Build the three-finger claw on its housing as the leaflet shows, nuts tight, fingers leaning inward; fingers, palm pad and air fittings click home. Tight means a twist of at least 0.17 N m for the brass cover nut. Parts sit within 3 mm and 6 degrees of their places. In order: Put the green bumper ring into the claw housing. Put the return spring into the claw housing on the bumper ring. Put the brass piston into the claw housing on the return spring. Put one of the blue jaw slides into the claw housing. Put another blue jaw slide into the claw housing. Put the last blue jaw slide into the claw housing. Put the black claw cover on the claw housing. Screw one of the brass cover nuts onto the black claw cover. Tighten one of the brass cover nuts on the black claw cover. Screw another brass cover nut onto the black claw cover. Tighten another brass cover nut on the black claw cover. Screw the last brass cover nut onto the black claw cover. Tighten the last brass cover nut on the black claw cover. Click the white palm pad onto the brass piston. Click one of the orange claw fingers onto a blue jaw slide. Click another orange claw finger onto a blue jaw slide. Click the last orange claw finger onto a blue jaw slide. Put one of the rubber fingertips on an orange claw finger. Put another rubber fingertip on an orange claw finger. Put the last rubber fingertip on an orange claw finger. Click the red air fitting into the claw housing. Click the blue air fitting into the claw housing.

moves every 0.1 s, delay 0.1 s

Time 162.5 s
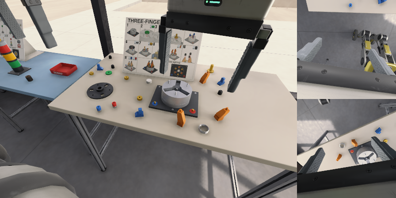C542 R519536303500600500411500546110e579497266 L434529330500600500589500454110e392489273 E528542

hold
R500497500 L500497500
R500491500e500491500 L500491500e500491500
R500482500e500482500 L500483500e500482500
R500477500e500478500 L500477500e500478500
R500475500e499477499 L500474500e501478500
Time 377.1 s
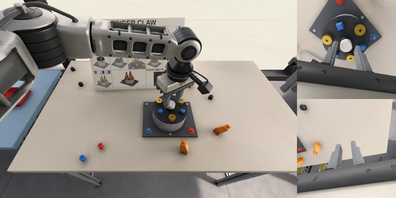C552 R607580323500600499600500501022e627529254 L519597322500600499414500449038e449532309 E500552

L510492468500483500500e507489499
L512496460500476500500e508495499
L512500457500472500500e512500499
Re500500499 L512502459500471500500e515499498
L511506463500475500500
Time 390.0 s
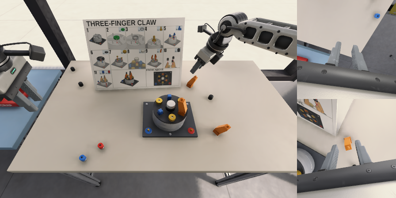C552 R550599371480596522572500569040e597538296 L420579307500600500516500401026e371528254 E500552

R500514499500497500500
R499517500
R500519500
R500519500
R500519500
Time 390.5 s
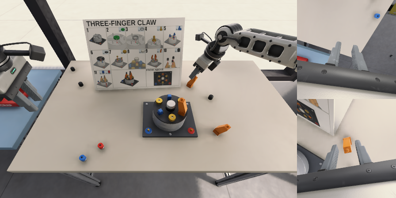C552 R551608370479596521570500572040e596542296 L420578307500600500516500401026e371528254 E500552

R500517500
R500513500
R500508500
R500505500
R500504500
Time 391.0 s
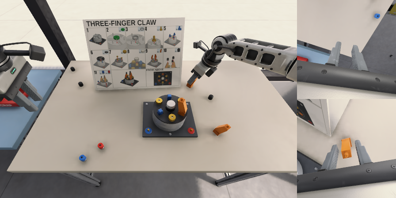C552 R550615370479596521570500572040e594545296 L420578307500600500516500401026e371528254 E500552

hold
hold
R500500500500500500460
hold
hold
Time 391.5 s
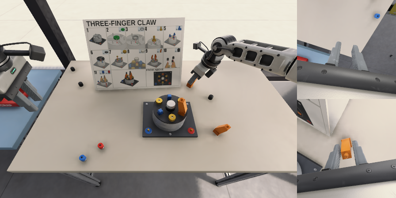C552 R551616370479596521570500572018e594546296 L420578307500600500516500401026e371528254 E500552

hold
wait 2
R499489500500499500500
R499477499500498500500
R497469496500494500500
R494466492500490500500
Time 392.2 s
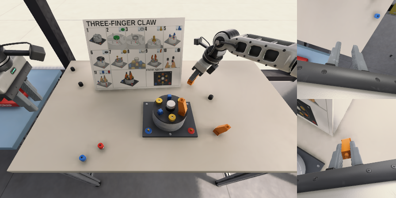C552 R550610370478596520568500574017e595544296 L420578307500600500516500401026e371528254 E500552

R489466487500487500500
R485469482500485500500
R481473477499481500500
R478476472499478500500
R475480469499474500500
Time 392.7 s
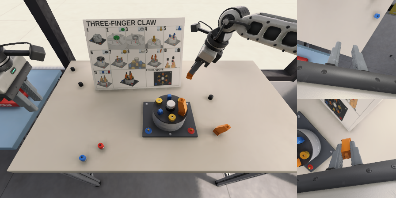C552 R542593360473596513543499590017e599537295 L420578307500600500516500401026e371528254 E500552

R473483466500471500500
R470487463500469500500e498493502
R469490460499467500500
R467492458499468500500
R465494456499470500500
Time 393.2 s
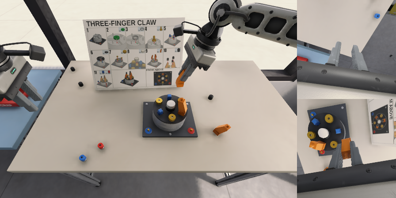C552 R528585342471596498492499600017e598533295 L420578307500600500516500401026e371528254 E500552

R466497456499475500500
R469498461500482500500
R477500471500488501500
R485501481499493501500
R493501491499497500500
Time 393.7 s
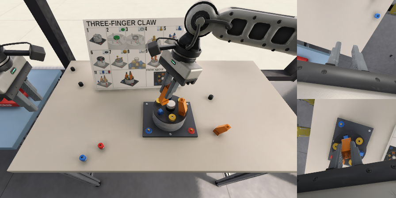C552 R511583319474596486450499587017e592534300 L420578307500600500516500401026e371528254 E500552

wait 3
R500500500
hold
R498503500
R497506500
R498508501
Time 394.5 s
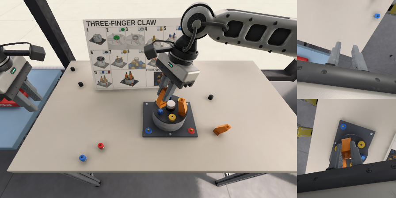C552 R509584318475596485449500586017e590534300 L420578307500600500516500401026e371528254 E500552

R499509501
R500509500
R500509499
R500510500
R500510500
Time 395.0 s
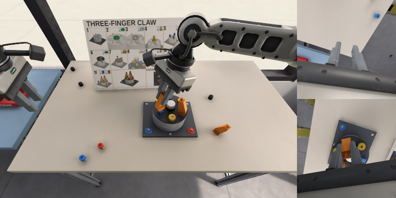C552 R508589318475596485449500586017e590536300 L420578307500600500516500401026e371528254 E500552

R500507500
R500505500
R500505500
R500506500
R500507500
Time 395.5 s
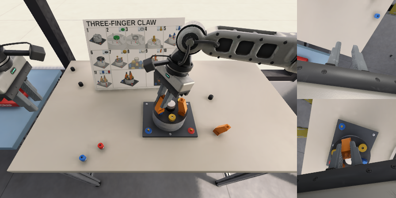C552 R508593318475596485449500586017e590538300 L420578307500600500516500401026e371528254 E500552

R500509500
R500512500
R500514500 L500501501
R500517500500501500500
R501520500
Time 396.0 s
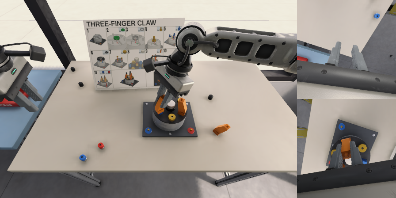C551 R508593319474595485449500586018e590539301 L420579307500600500516500401026e371528255 E500552

R501520500
R501521500e499504500
R501520500e499504500
R501520500
hold
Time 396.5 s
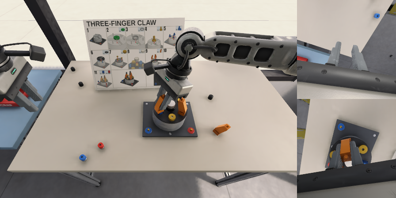C551 R508596319473595485450499587017e590539301 L420579307500600500516500401026e371528255 E500552

hold
R501511499
R501507499
R501503499
R501500500
R501498500
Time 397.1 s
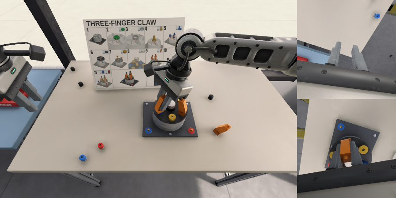C552 R508597318474595485450500587017e590539300 L420578307500600500516500401026e371528254 E500552

R500496500
hold
hold
hold
R500496500
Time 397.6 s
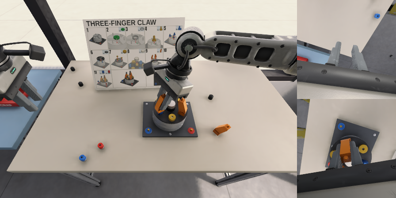C552 R508596318474596485450500587017e590539300 L420578307500600500516500401026e371528254 E500552

R500491499499499500500
R501488499
R500487500500500501500
R500487500
R501489500499500501500
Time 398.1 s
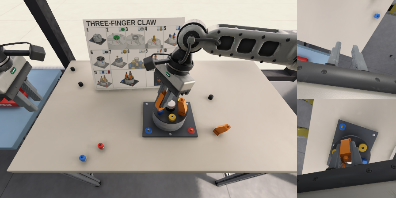C552 R509591318474595485449500586017e590537300 L420578307500600500516500401026e371528254 E500552

hold
R500499501
hold
hold
R501503500
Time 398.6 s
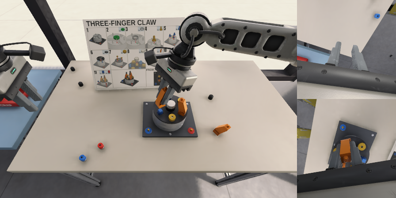C552 R509588318473595484449500586017e591536300 L420578307500600500516500401026e371528254 E500552

R502506500501500499500
R502508501
R501509501
R500510500
R500510500
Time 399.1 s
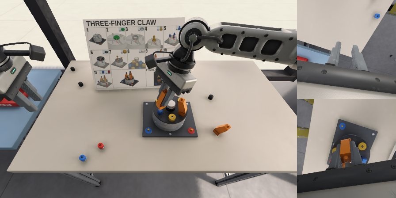C552 R509591318474595484449500586017e591537300 L420578307500600500516500401026e371528254 E500552

R500509500
R500509500
R500507500
R500505500
R500505500
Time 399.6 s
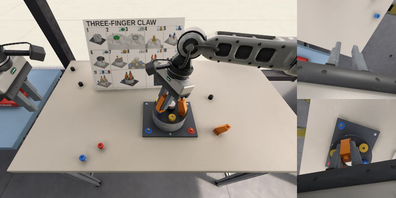C552 R509596318474595485449500586017e591540300 L420578307500600500516500401026e371528254 E500552

R500506500
R500507500
R500507500
R500506500
R500506500
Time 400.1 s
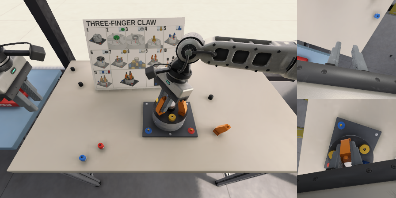C552 R509599318474595484449500586017e590541300 L420578307500600500516500401026e371528254 E500552

R500506500
R500507500
R500510500
R501512500
R500514500
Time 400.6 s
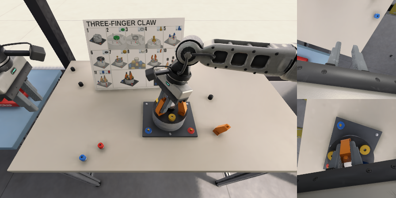C551 R509601319473595485449500586017e590542300 L420578307500600500516500401026e371528255 E500552

R500517500
hold
L500501502500500500500
R500513500
R500509500
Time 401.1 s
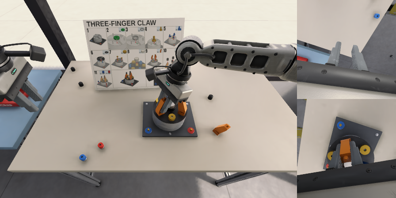C551 R509601319473595485449500586017e590542300 L420579307500600500516500401026e371528255 E500552

R500505500
R500501500
R500499500
R500498500
hold
R500498500
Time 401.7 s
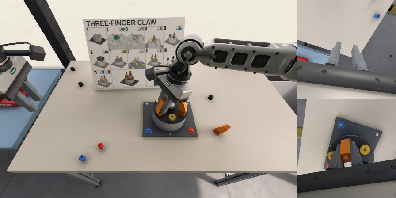C552 R509601318474595485449500586017e590542299 L420578307500600500516500401026e371528254 E500552

hold
hold
R500500500
hold
hold
L500500500
R500500500500500500510
R500500500500500500509
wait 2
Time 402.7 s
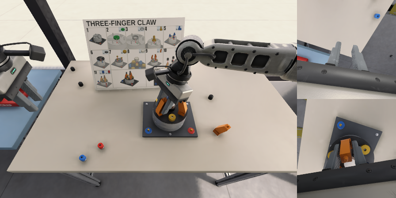C552 R509601318474595485449500586026e590542299 L420578307500600500516500401026e371528254 E500552

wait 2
R500490500
R500478500
R501470500
R503466499500501500500
R511470498500506499500
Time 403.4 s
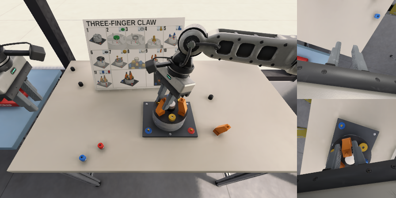C552 R509592318474595485449500586026e591538300 L420578307500600500516500401026e371528254 E500552

R521478496501512498500
R532485494501518497500
R540490494501523495514
R542495493501527494500
R540499493500529494500
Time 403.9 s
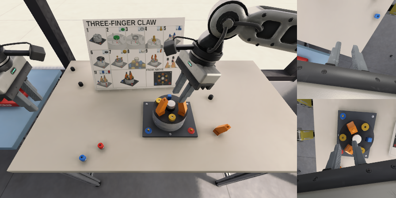C552 R521581316475596492470500595026e603532292 L420578307500600500516500401026e371528254 E500552

R536501494499530494500
R534502494499530494500
R533503494499530494500e515494478
R533505494498530494500
R534508493497530494500
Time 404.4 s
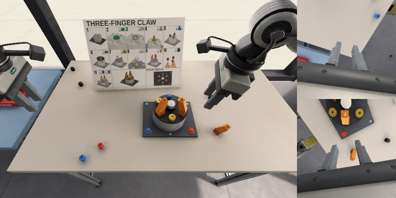C552 R544581312486599504531500595040e616529278 L420578307500600500516500401026e371528254 E500552

R534511492496529494500
R532515493497526495500
R528520493497522497500
R522525494497518498500
R517527496497515498500
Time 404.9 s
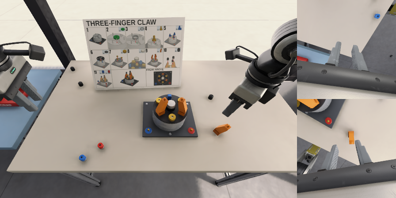C552 R561588309497600503574500567040e622531266 L420578307500600500516500401026e371528254 E500552

R509524498498512498500
R504518499499508498500
R501510500
R500503500500501500500
hold
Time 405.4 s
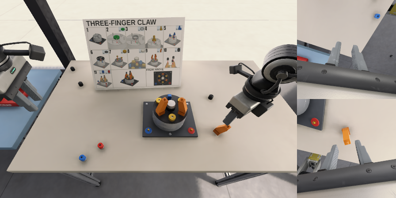C552 R566599307500600500586500551040e623534264 L420578307500600500516500401026e371528254 E500552

hold
R500504500500497500500
R499509500500495500500
R499514500
R500517501
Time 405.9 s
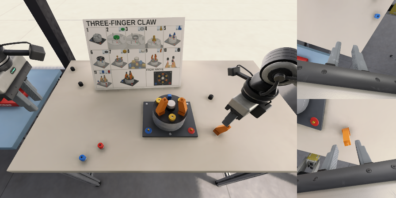C552 R566601307500600500584500554040e623534265 L420578307500600500516500401026e371528254 E500552

R500519500
R500519500
R500519500e498502504
R500518500
R500513501501500500500
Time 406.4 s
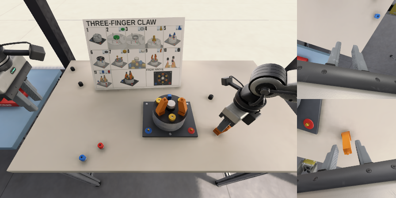C552 R566612307500600499584500555040e622537266 L420578307500600500516500401026e371528254 E500552

R500509500
R500505500
R500503500
hold
hold
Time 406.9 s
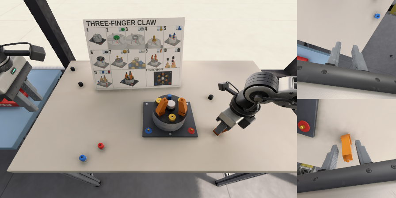C552 R566617308500600500584500555040e621539267 L420578307500600500516500401026e371528254 E500552

R500500500500500500460
hold
hold
hold
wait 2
R500490500
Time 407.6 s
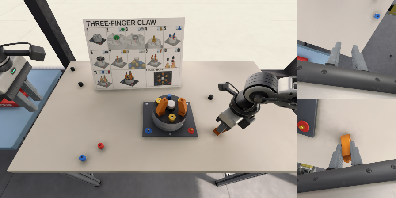C552 R566617308500600500584500555017e621539267 L420578307500600500516500401026e371528254 E500552

R499478500500501500500
R497466501500503500500
R495458503500505500500
R493457504499506500500
R490461506499507500500
